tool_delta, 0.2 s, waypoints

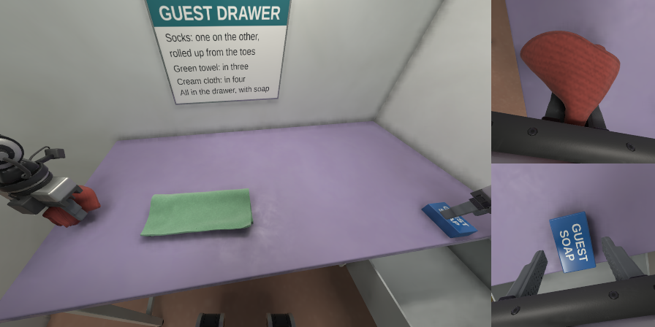R 543 369 218, -2 98 21, 99 0 12, 74. L -432 380 219, 0 100 0, 100 0 -6, 17. Base. Head 0 43. Camera 1248, 0 68 73, 100 0 0

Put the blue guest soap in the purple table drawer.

R500500512500500499500 L500500470500500500491 B500500500
